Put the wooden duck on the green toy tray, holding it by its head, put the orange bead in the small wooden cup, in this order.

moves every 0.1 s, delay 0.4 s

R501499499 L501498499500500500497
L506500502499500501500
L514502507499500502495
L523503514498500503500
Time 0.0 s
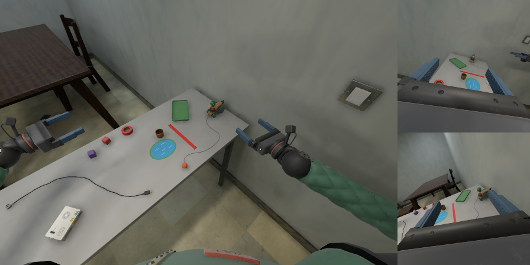C549 R548624370448507585585511551110e672625241 L385614365568507573573500432110e333631202

L530504518496501504497
R501499499 L533505519495501505500
L533506519495501506500
L533505518496501506500e473460545
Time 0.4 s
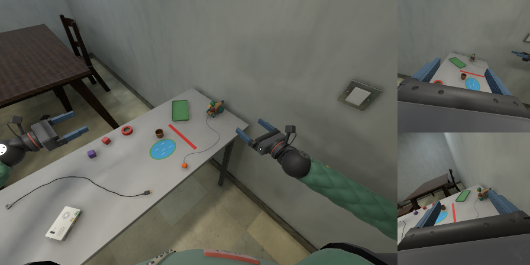C549 R548624370448507585585511551110e672625242 L389615368568509573573500432105e331629204

L531505517496501506500e486480543
L531505516495500506500e500505539
L531505517495500506495e515531537
L534506520495501506500e526547540
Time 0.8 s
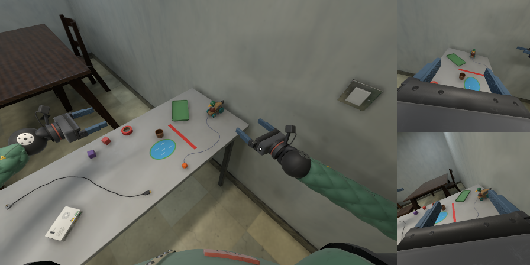C549 R548624370448507585585511551110e672625241 L403618377568519571572501431102e318614219

L538507523494501507497e529544547
L542507525493501508500e530537554
L543508526492501509500
L543509525492501509500
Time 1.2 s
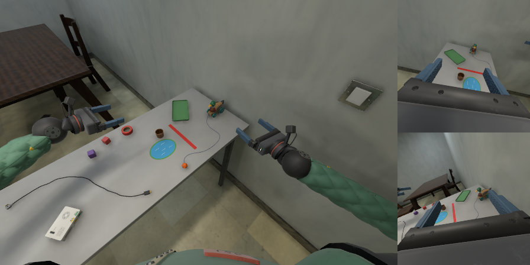C549 R548623369448507585585511551110e672625241 L416620385566530569572502430097e318614235

L543508525493501509495
R500498498 L543507525493501509500
L543507525492501509497
L543508525492501509500
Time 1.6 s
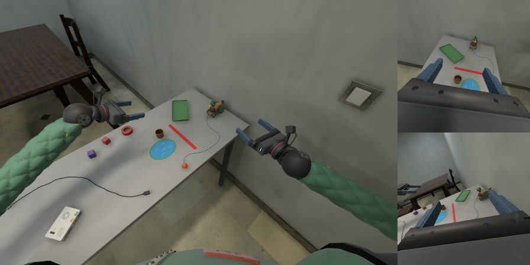C549 R548624369448507585585511551110e672625240 L436626397562547563570503429094e333634262

L542508525492501509500
L542508525492501509500
L542508525492501509495
L541508524493501509500
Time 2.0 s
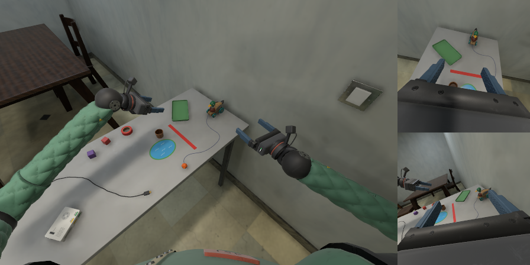C549 R548624369448507585585511551110e672625240 L455630409556561556568504427086e349639287

L541507525493501508497
L540507524493501508500
L540507524493501508500
L542507525493501508500
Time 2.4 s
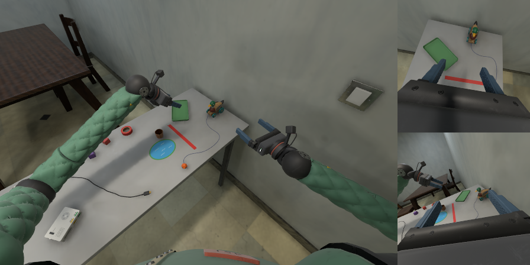C549 R547624369448507585585511551110e671625240 L471634419548573548567505425081e362639304

L540507525493501508495
L541509525494501508500e553486537
L540511524494501507500e553486532
L533513521495501506500e547487525
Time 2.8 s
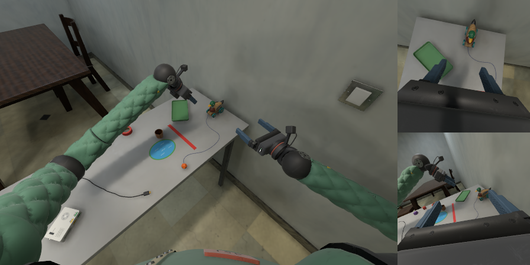C549 R547624369448507585585511551110e671625239 L490638430540583539565505424078e380635324

L527514518496501505495
L518515512498500504500
L510514507499500503500
L503509503499500501500
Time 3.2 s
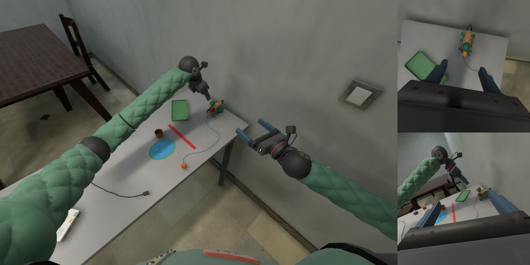C549 R547623368448507585585511551110e671625239 L507643441530591529563504422073e401629339

L501503500
hold
hold
hold
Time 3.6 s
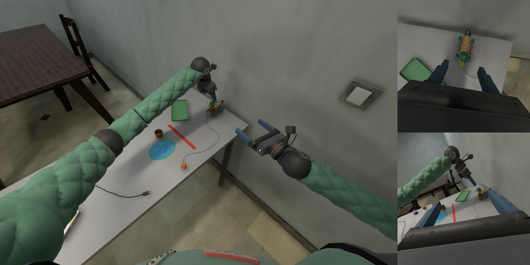C549 R547623368448507585585511551110e671625239 L514650446525593525562505422068e413625344

hold
hold
L497497498
hold
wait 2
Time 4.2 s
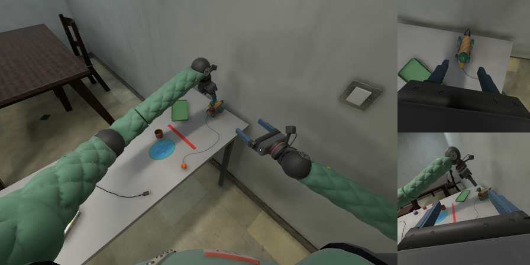C549 R547624368448507585585511551110e671625239 L515650446525593525562504422068e414625344

L501506500500500500497
L503514503500500500495
L505520505500499500500
L506522506501498500497
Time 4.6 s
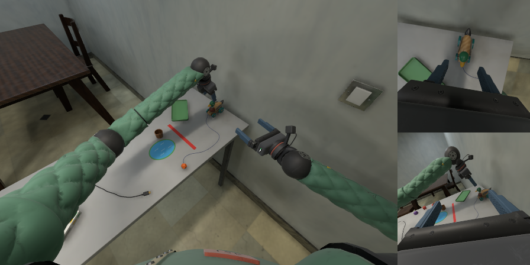C549 R547623368448507585585511552110e671625240 L514650446525593525562504422068e413625344

L505523506
L505520506
L504515504
L502510502
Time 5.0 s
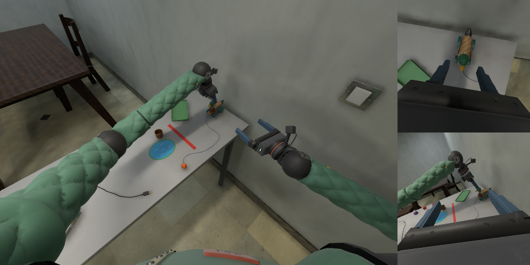C549 R547623368448507585585511551110e671625240 L516657448525594525563504422060e415626344

L500504500
L499500499500500500497
Le509501501
L499498499500500500460
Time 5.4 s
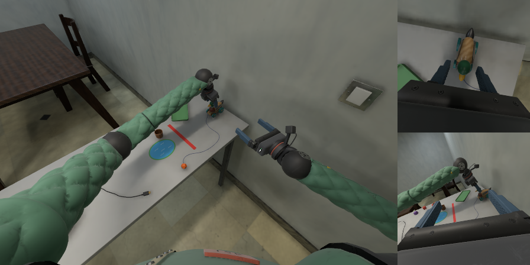C549 R547624368448507585585511551110e671625239 L518666451525593526563505423060e419628343

L500499498500500500460
L499498499500500500464
hold
L499498499
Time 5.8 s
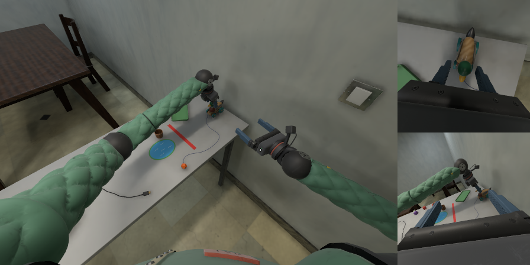C549 R547623368448507585585511551110e671625240 L519667451525593526563505423047e420629343

hold
hold
hold
hold
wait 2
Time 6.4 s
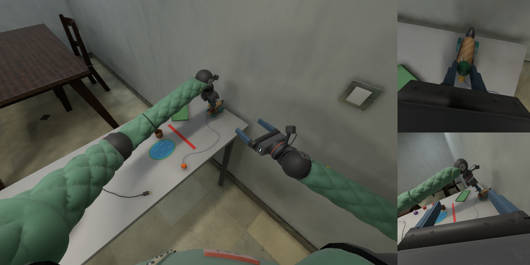C549 R547623368448507585585511551110e671625240 L519667451525594526563505423030e420629343

L500498499
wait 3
L499489498500499500500
L497479498500497500500
L491474500501493500500
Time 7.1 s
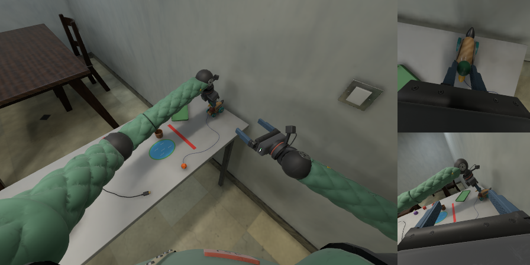C549 R547623368448507585585511551110e671625240 L519667451524594526563505423030e421629343

L484474500501488500500
L474480500500484499500
L468487500500483499500
L465495500500482500500e491506494
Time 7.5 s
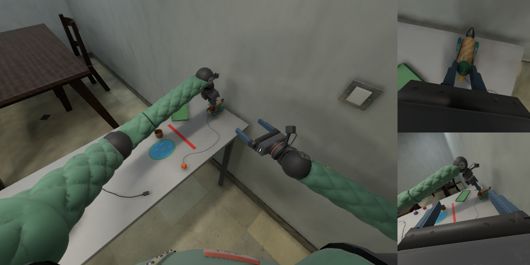C549 R547623368448507585585511551110e671625239 L518662451523594526566505425030e419627344

L465499500500481500500
L467502499500481500500
L467501500500481500500
L467501499500482500500
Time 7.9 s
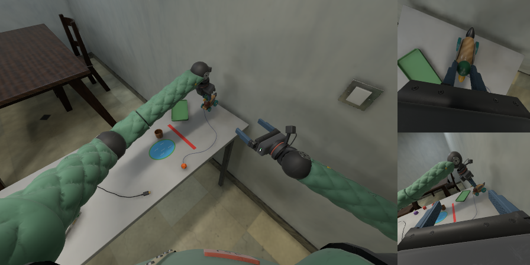C549 R547623368448507585585511552110e671625240 L509655451518593531580505440030e413627343

L466502499500482500500e488499497
L465502499500482500500e483492500
L465501499500482500500e484493500
L467501499500484500500e485493501
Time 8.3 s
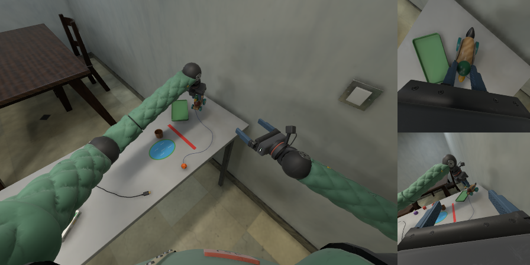C549 R547623368448507585585511552110e671625239 L494656452508593534594504465030e408630339

L471501499500486500500e484490502
L476499499501489500500e489491502
L482499499500492500500
L489500498
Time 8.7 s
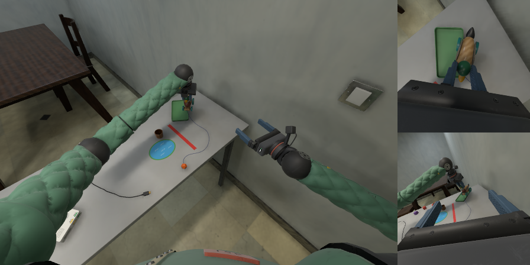C549 R547624368448507585585511552110e671625239 L479658452499594535600504492030e399630337

hold
L499498499501500500500
hold
hold
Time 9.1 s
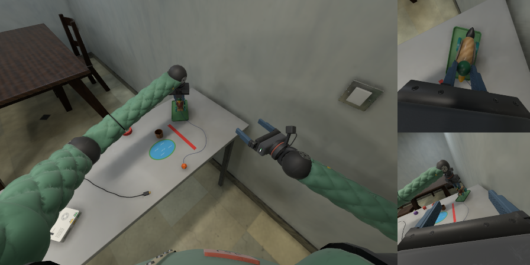C549 R547624368448507585585511552110e671625239 L469659452493594535599504509030e393627337

L500503499
L500508500
L500511500
L499511499
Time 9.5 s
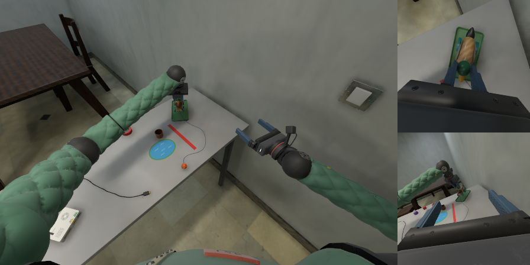C549 R547624368448507585585511552110e671625239 L468659452492593535599505510030e392627336

L499509499
L499505499
hold
L499500499500500500526
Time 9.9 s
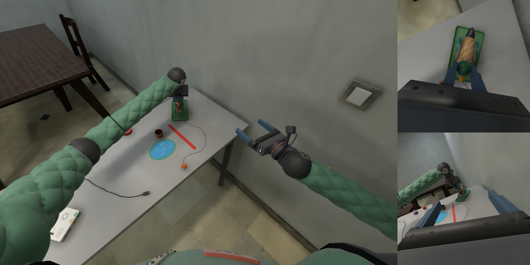C549 R547624368448507585585511551110e671625239 L468662452492594535599505510030e393628336

hold
hold
hold
hold
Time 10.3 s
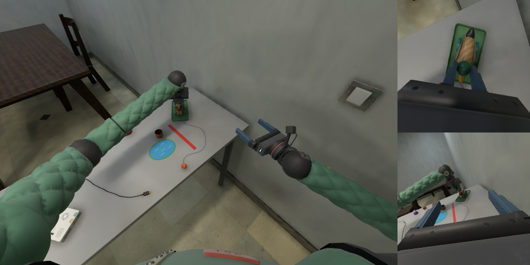C549 R547624368448507585585511551110e671625239 L469666452492593535599505510030e393629335

hold
L500489495
L501478490
L502471482500501500500
L504471474
